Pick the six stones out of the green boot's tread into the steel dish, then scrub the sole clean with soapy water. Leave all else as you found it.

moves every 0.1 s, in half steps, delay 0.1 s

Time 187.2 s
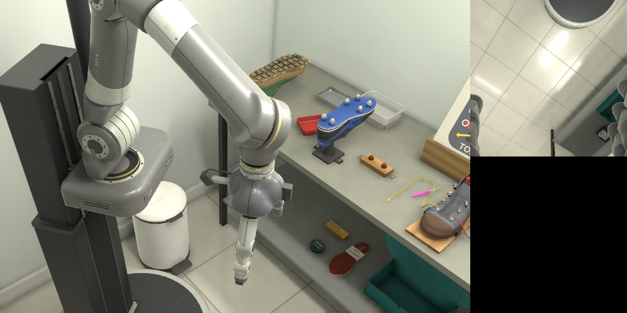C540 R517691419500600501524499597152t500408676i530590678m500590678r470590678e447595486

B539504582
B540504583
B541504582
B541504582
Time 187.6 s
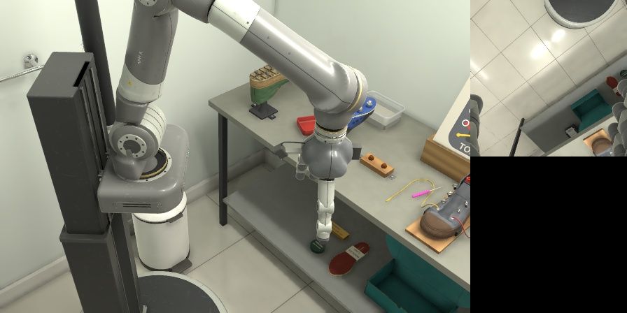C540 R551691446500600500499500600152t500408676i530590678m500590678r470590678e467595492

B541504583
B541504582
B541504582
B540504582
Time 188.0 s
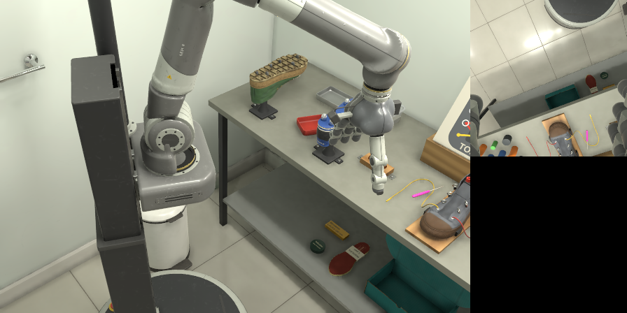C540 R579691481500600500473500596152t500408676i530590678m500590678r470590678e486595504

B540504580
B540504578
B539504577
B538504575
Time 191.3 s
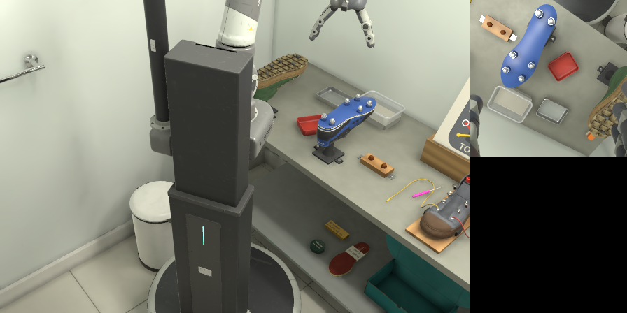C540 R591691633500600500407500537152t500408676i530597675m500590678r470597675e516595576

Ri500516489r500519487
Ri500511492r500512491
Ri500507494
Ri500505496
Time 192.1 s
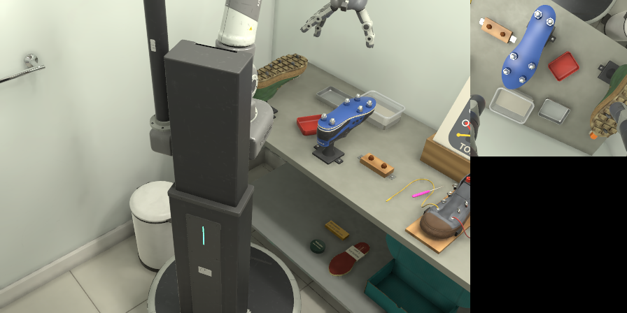C540 R592691633500600500410500543148t500413677i530625657m500584679r470625657e516595576

R508494490500542500500t500508499m500490499
R504496493500544500500t500507500m500489500
R501498498500544500500t500507500m500488500
R494502506500542500500t500507500m500488500
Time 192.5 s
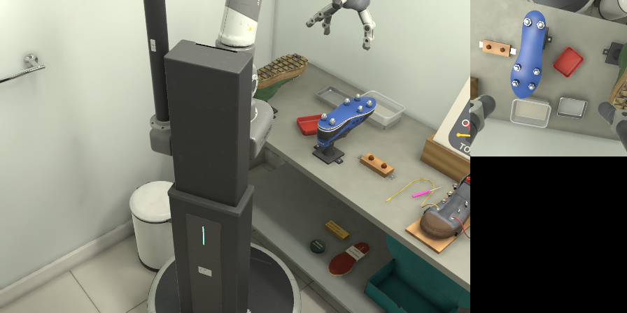C540 R593689630500600500428499569123t500424676i530624657m500570678r470625657e515595575

R490506515500542500500t500507500m500488500
R483510527500542500500t500508499m500488500
R477514538500542500500t500508499m500488500
R468520551500540500500t500509500m500488496
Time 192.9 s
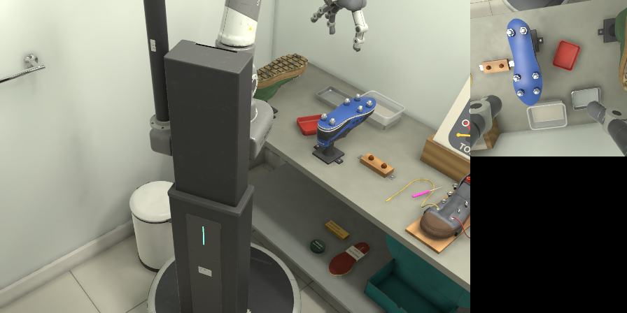C540 R591691634500600500455499589100t500432676i530624657m500556678r470625657e515595577

R460526560500540500500t500509500m500488490
R455530569500538500500t500510500m500487483
R453532574500534500500t500510500m500489486
R452532576501532498500t500510499m500490492
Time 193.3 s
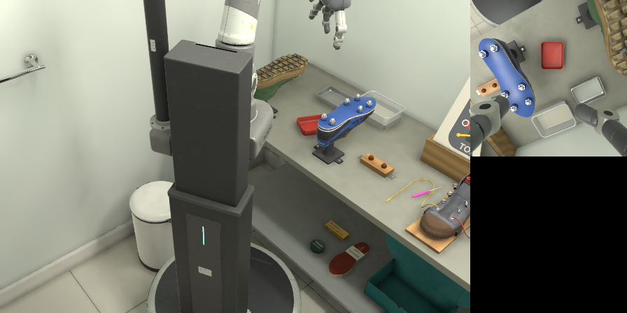C540 R583696647500600500485500599073t500442676i530624657m500538668r470625657e515596583

R452532576503532499500t500512493m500490498
R450532575502530501500t500512488m500488500
R451532578502530501500t500512484m500495500
R451530578501532498500t500512488m500495500
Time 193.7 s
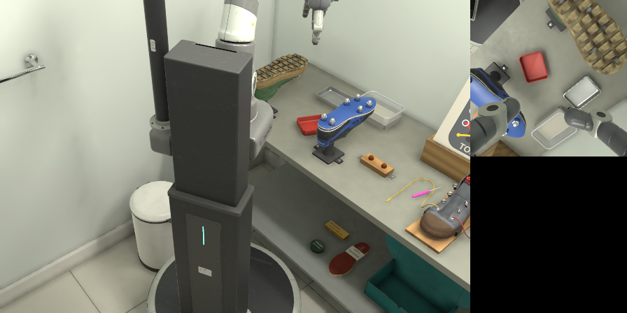C540 R572703664500600500510500600046t500456670i530624657m500526660r470625657e513599593

R452530576501534498500t500509493e480522553
R453530574503538499500t500507498e479526555
R454528571502540501500t500505500
R461522563502542501500t500505501
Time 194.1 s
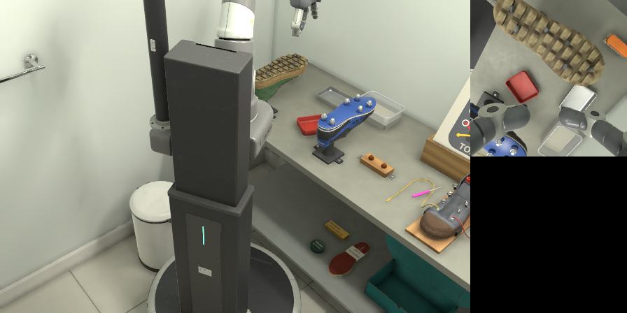C540 R561710681500600499537501593029t500469657i530624657m500521660r470625657e510605605

R467518553503542499500t500502500m500499499
R473514540503540499500t500504499i500498502m500495498r500498502
R482512529503538499500t500504500i500501500m500500499r500501500
R493510512502530501500t500503499i500499501m500497499r500499501
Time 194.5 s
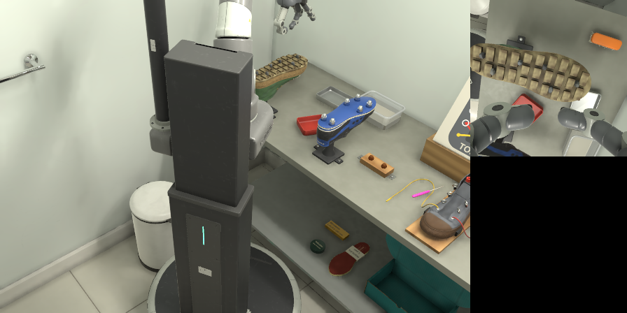C540 R553715693500600499564500577024t500473658i530624657m500519660r470624657e506610614

R501508498502520501500t500505498i500493506m500494497r500496504
R504504493500510500500t500501499i500499500m500500501r500499500
R502500496t500501501i500502498m500504502r500502498
hold
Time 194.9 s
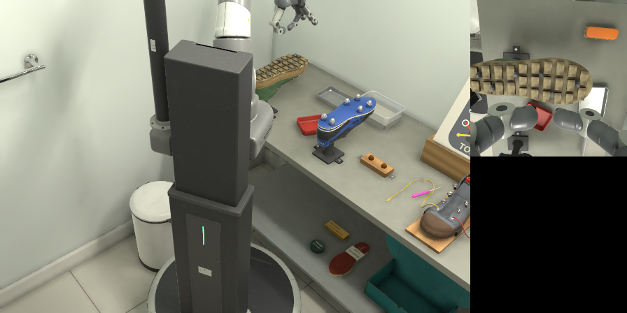C540 R552717694500600500577500564015t500477657i530620661m500515658r470621660e504611615

hold
R507512504
R518530510
R529550518
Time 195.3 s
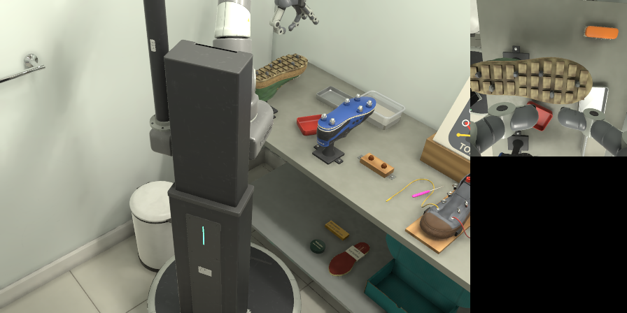C540 R553717694500600500576500564020t500477658i530624657m500520660r470625657e505612616

R537564525
R544576528
R546582528503500499500
R534576521
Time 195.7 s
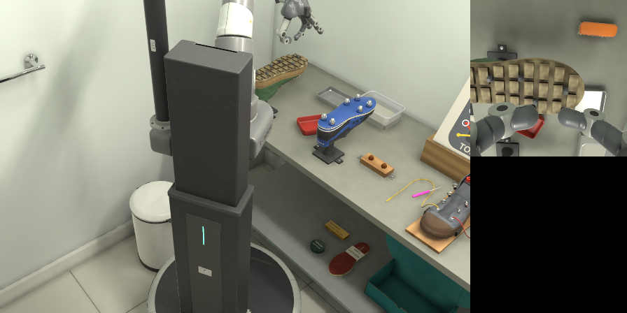C540 R561731699500600499576501565020t500477658i530624657m500520660r470625657e510621626

R518562512
R509542505
R502528501
R500520500
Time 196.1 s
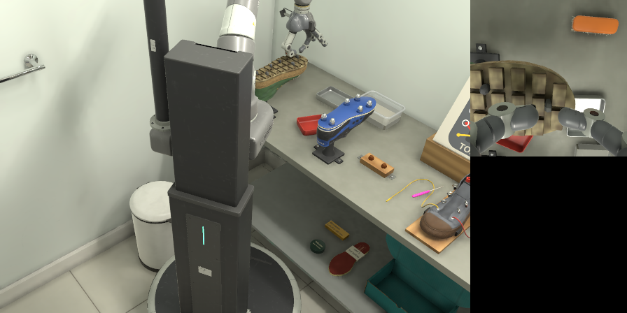C540 R566746703500600500576500564020t500477658i530624657m500521660r470625657e515629633

R500516500e496508507
R500510500e494506506
hold
hold
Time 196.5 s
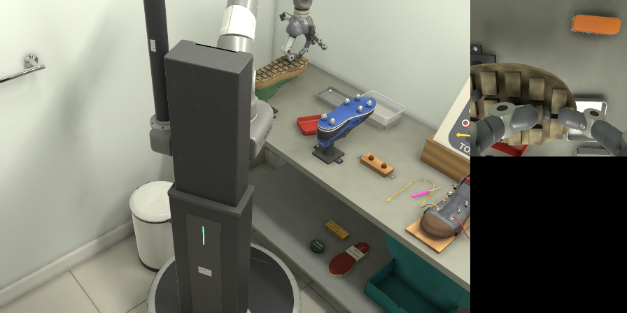C540 R566748703500600500576500564020t500477658i530624657m500521660r470625657e514631634

Rt500505500m500496500
Rm500495500
Rt500505500
Rt500504500m500495500
Rm500495500
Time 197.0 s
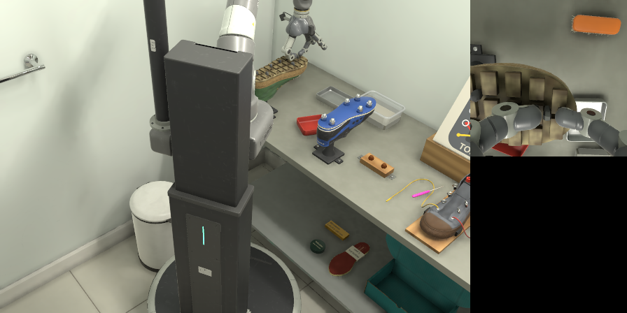C540 R566748703500600500576500564012t500481658i530624657m500516660r470625657e514630634

Rt500503500m500495500
Rt500504500m500495500
Rt500504500m500495500
Rt500501499m500496498
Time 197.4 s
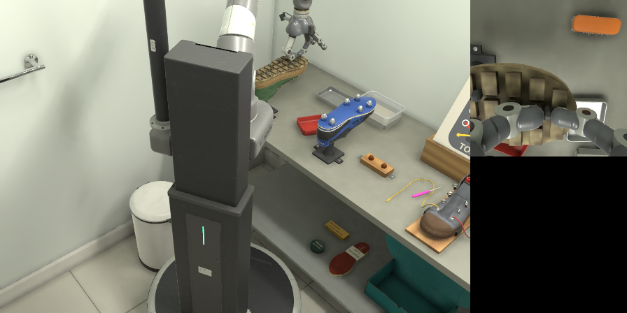C540 R566748703500600500576500564006t500483658i530624657m500512660r470625657e514630634

Rt500506496i500496504m500489493r500494505
Rt500511492i500493506m500482487r500493506
Rt500512492i500493506m500480486r500493506
Rt500513493i500492506m500480487r500492506
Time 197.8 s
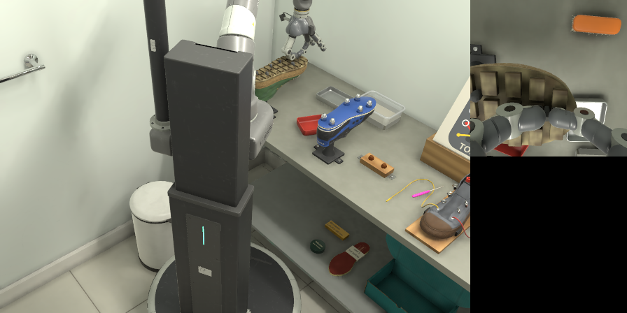C540 R566749703500600500576500564002t500485657i530620661m500510659r470619661e514631634

R500496500i500492506r500492506
R500490500i500492506r500492506
R500488500i500492505r500492505
R500486500i500492505m500479487r500492505
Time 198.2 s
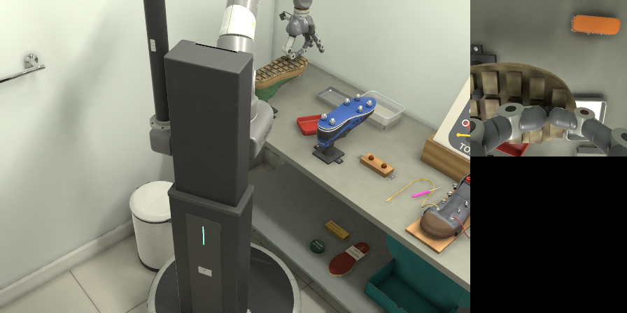C540 R566747703500600500576500564002t500485657i530611668m500510659r470611668e514630634

R503478499i500492505r500493504
R508470498i500492505r500493504
R522472494
R537480491
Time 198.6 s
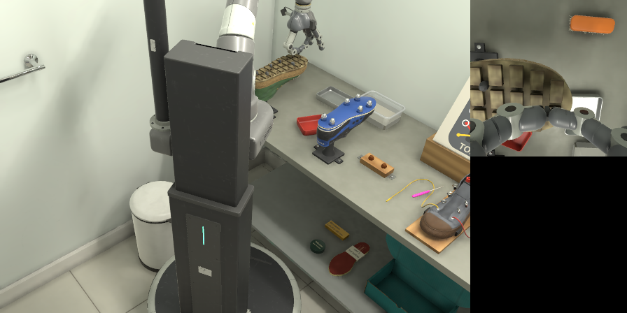C540 R567742702500600500576499565002t500485657i530601674m500510659r470602673e514628632

R557496488i500499500r500497501
R573512483499500502500
R583534481
R589550483i500497501r500497501
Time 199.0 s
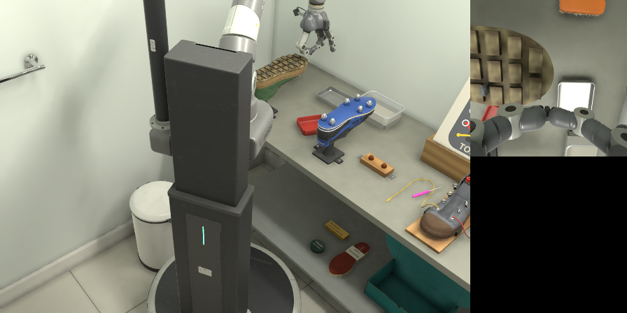C540 R583744699500600500576501565002t500485657i530599675m500510659r470598675e524632633

R586572485
R577588488
R569598490i500498501
R559600491
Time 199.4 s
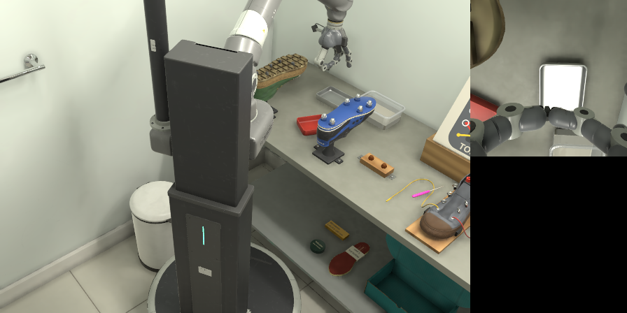C540 R599760696499600499576501565002t500485657i530596676m500510659r470595676e534643636

R544598494
R527588496
R513570500
R504552502
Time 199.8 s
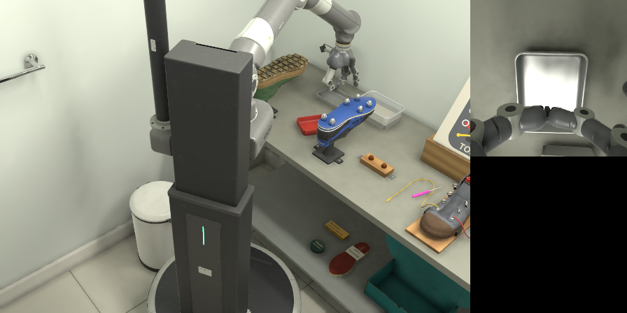C540 R608780695499600499576502565002t500485657i530595676m500510659r470595676e545659639

R499538502
R500528500
R500514500
hold
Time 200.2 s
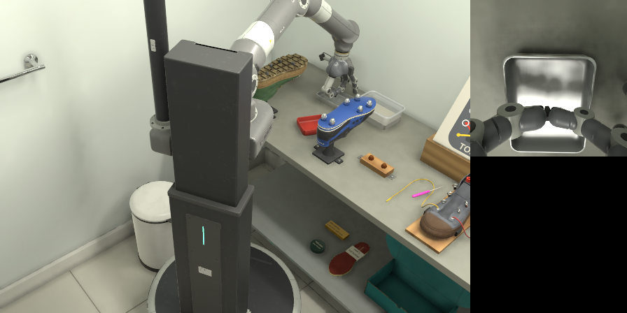C540 R608788695499600500576501564002t500485657i530595676m500510659r470595676e546665640

R500498500
hold
Rt500509495m500484490
Rt500503498m500494497
Rt500499500m500501500
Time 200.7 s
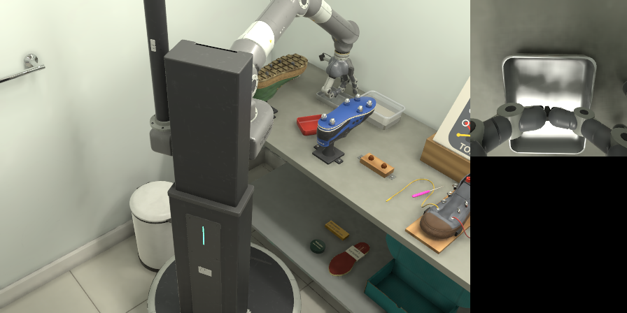C540 R608788695500600500576500565002t500485657i530595676m500510660r470595676e546665640

Rt500498500m500502500
Rt500497500m500503500
Rt500495500i500504498m500506500r500504498
Rt500494500i500516491m500508500r500515492
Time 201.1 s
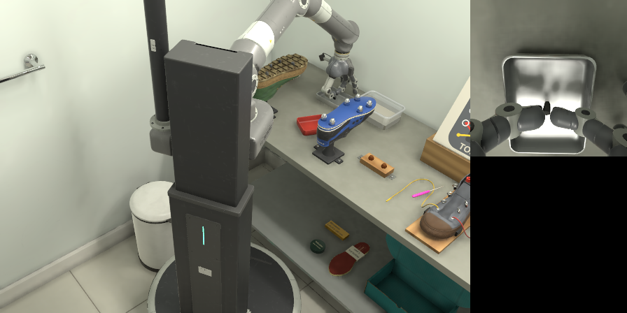C540 R608788695500600500576500565006t500483657i530595676m500512660r470595676e546665640

Ri500517491r500520488
Ri500516490m500504500r500519488
Rt500499501i500515489r500515489
Ri500512491r500510493
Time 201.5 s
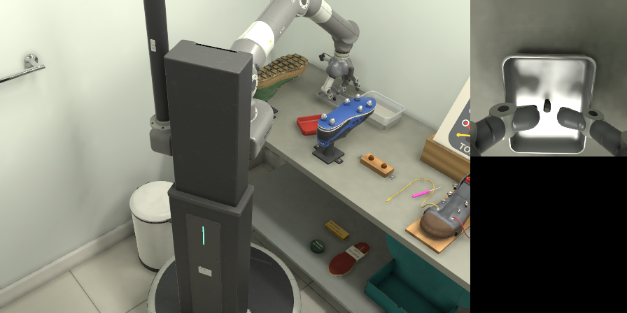C540 R608788695500600500576500565018t500478657i530612667m500520660r470614665e546665640

Ri500509493r500506495
R500498500
R500486500
R498470499r500501499
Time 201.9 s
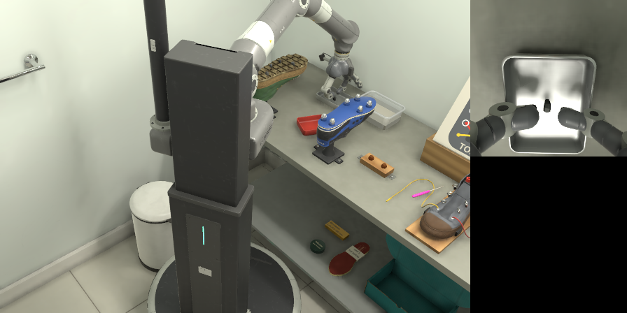C540 R608788695500600500576500565020t500477658i530624658m500520660r470623658e546665640

R495450497e479464497
R487432495e473448495
R470416493500500500500
R456408485
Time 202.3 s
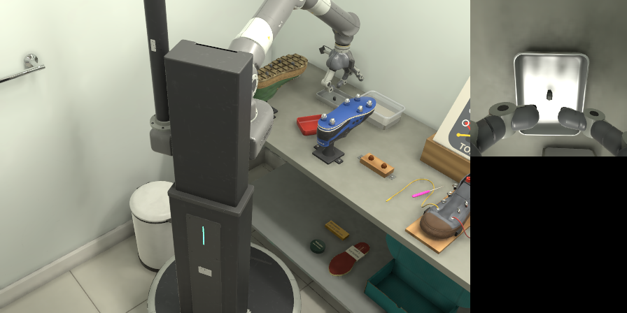C540 R607778695500600500576500565020t500477658i530624657m500520660r470624657e543657639

R439408478
R425412475
R416416479
R409422482
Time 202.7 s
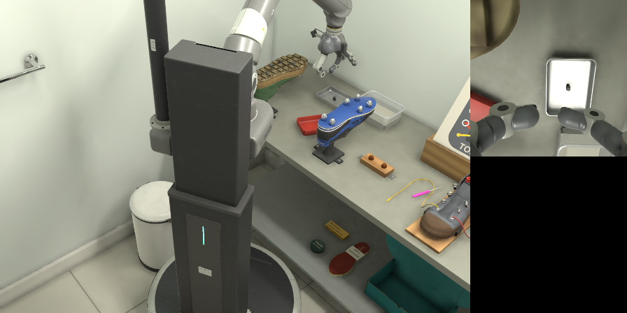C540 R594758690500600501576499564020t500478658i530624657m500520660r470624657e531636633

R406438489
R403454497
R411472504
R426490505
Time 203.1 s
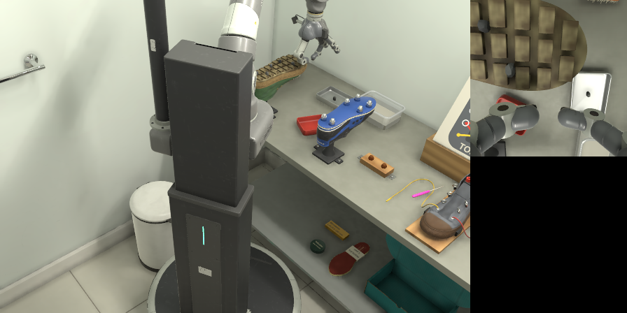C540 R573743688500600501576499564020t500478658i530624657m500520660r470624657e517621625

R447508505
R466520504
R483524502
R495522502500500500500
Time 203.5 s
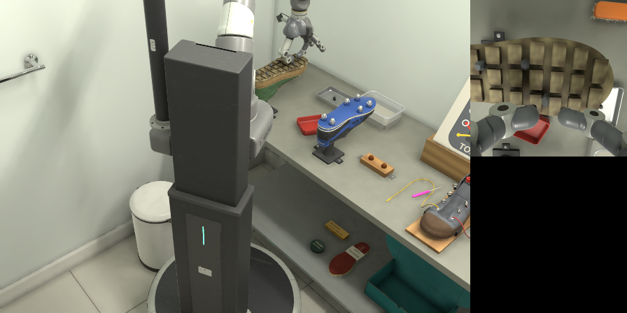C540 R561744688500600500577500564020t500478658i530624657m500520660r470624657e511619624

R500520500
R500516500
R500510500
hold
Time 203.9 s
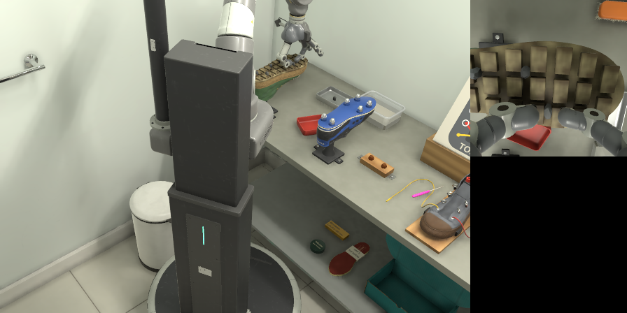C540 R560748689500600500577500564020t500478658i530624657m500520660r470624657e511621626

hold
Rt500505500m500495500
hold
hold
Rt500504500m500495500
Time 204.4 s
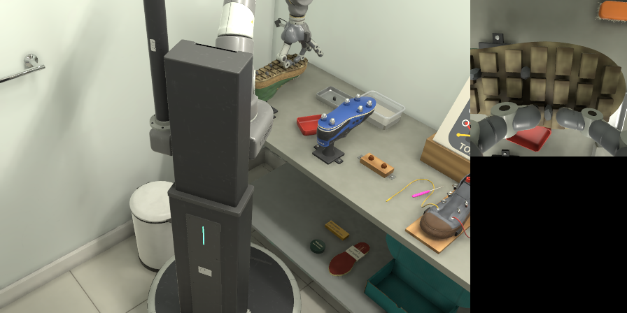C540 R560748689500600500577500564014t500480658i530624657m500517660r470624657e511621626

Rm500495500
Rt500503500m500495500
Rt500504500m500495500
Rt500504500m500501500
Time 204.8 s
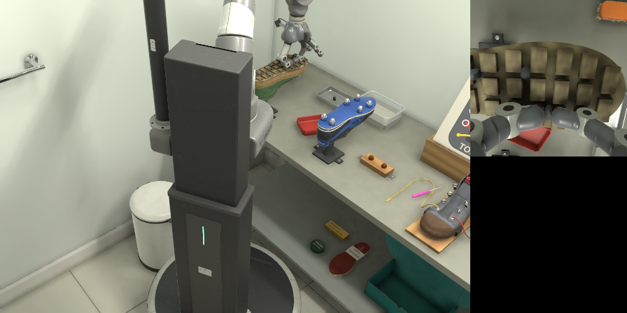C540 R560748689500600500577500564006t500483658i530624657m500513660r470624657e511621626

Rt500499500m500499500
Rt500501498i500499501m500495497r500498502
R500500500i500498502m500494497r500495504
R500494500t500502499i500497503r500494505
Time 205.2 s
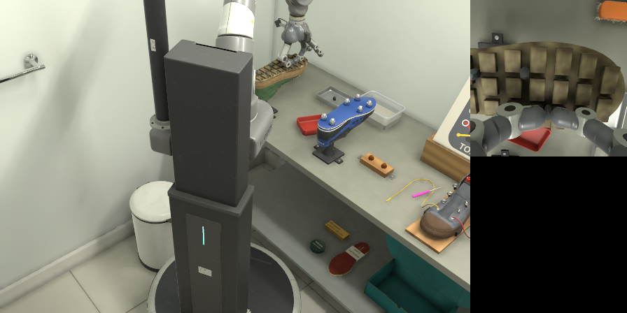C540 R560748689500600500577500564004t500484657i530624658m500512660r470623658e511621626

R500490500r500495504
R500488500i500498502m500496499r500497503
R502482501t500503499i500498502m500495498r500497503
R504472500i500497502m500494498r500496503e490494492
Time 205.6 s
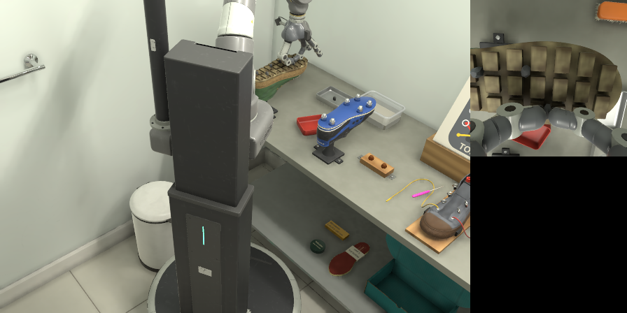C540 R560746689500600500577500564002t500485657i530621660m500510659r470618662e511620625

R514472499t500505498m500493497r500499501e497496494
R530476500i500498502
R550490500t500506497i500495504m500492495r500499501
R570508502t500507497i500494504m500490495r500499500
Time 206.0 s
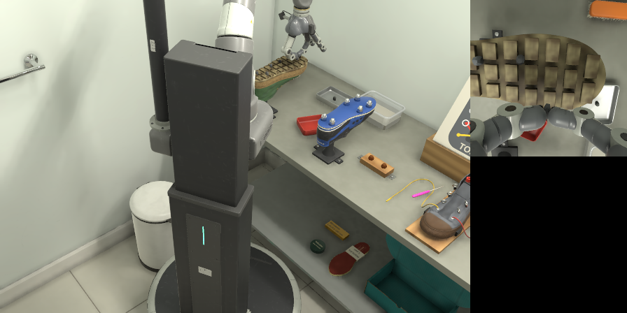C540 R565741689500600501577499564002t500485658i530618663m500510660r470617664e511619624

R583526507i500497502m500490494
R591542513500498500500t500507496i500497502m500489494
R590562519t500508496i500495503m500487493r500503498
R583580527
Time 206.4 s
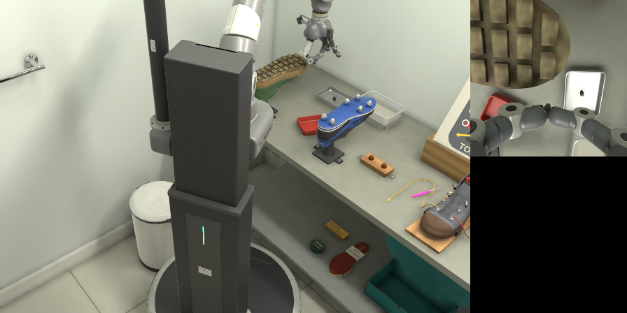C540 R584748691500600500576500565001t500485658i530613667m500510660r470611668e522627629

R572592530t500509495i500495503m500486492r500503497
R564598533503502499500i500497502m500485491r500501499
R553598529t500510494i500497502m500484490r500499500
R535594519t500511494i500497502m500483490r500494504
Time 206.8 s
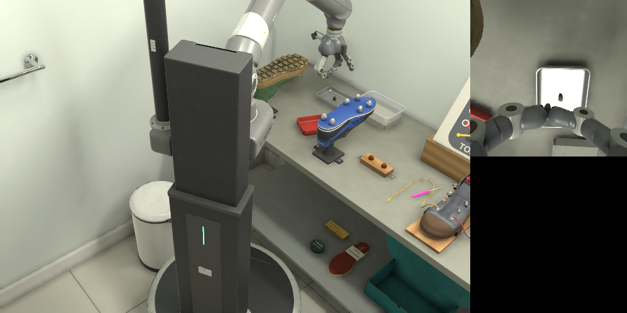C540 R599768698499600499576501565001t500486658i530607670m500510661r470614666e536648638

R519580511
R510560508t500512493i500497502m500482488r500493505
R503544504
R499534502t500512492i500497501m500480487r500496502
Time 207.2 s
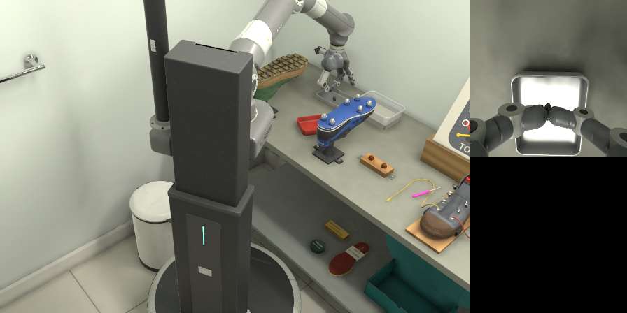C540 R603784700499600500576501564001t500486659i530604672m500510661r470607670e543663641

R499522502
R500508500t500513492i500497501m500479486
Rt500514491i500497502m500478485r500496502
Ri500497502r500495503
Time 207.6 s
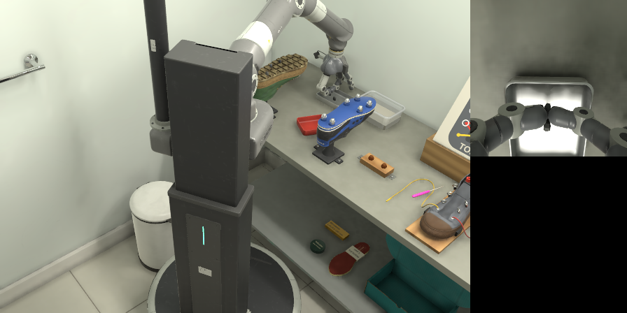C540 R603788700500600500576500564001t500486659i530600673m500510661r470604672e544666642

Ri500496502m500477484r500494503
Rt500508496i500499500m500488493r500499500
Rt500501500i500502499m500499500r500504498
Rt500498500m500501500
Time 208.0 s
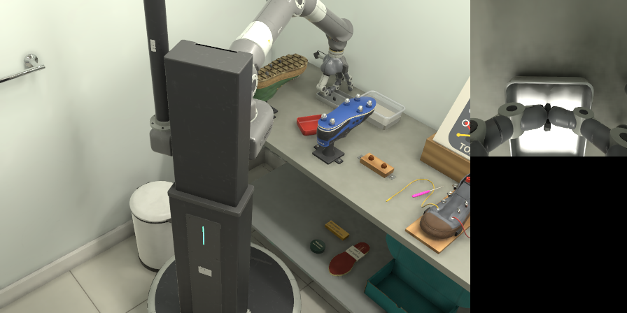C540 R603788700500600500576500564001t500486659i530597675m500510661r470599674e543666642

Rt500497500m500503500
Rt500495500m500504500
Rt500492500i500508495m500510500r500507496
Rt500493499i500516490m500509499r500514491
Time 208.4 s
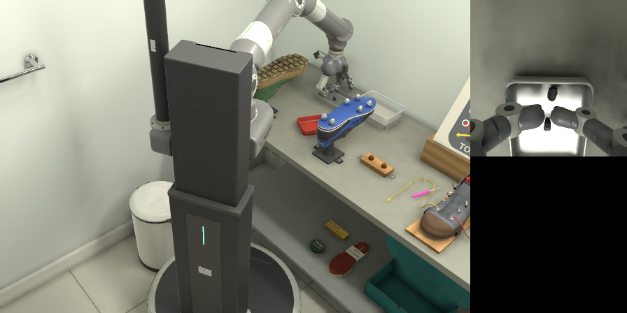C540 R603788700500600500576500564007t500482659i530600674m500513661r470604672e543666642

Rt500496499i500516490m500506499r500514490
Ri500514490r500510492
Ri500510492r500505496
Ri500508494r500506495
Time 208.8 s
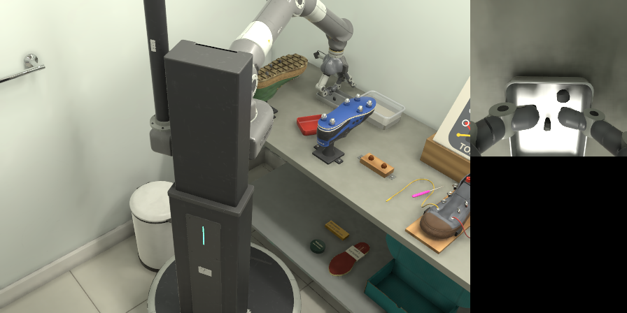C540 R603788700500600500576500564020t500477658i530618662m500520660r470615665e543666642

hold
R500490500r500505496
R500476500r500505496
R496454498500502500500r500505496
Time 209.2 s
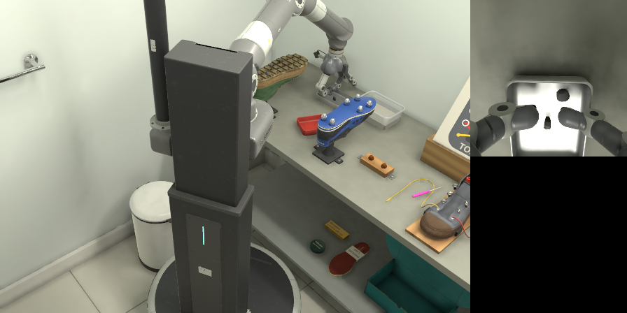C540 R603787700500600500576500564020t500477658i530624657m500521660r470621661e543666642

R491430495r500503497
R480410487500504500500e465428490
R465396476500508500500i500500499e452410483
R448390470497512501500
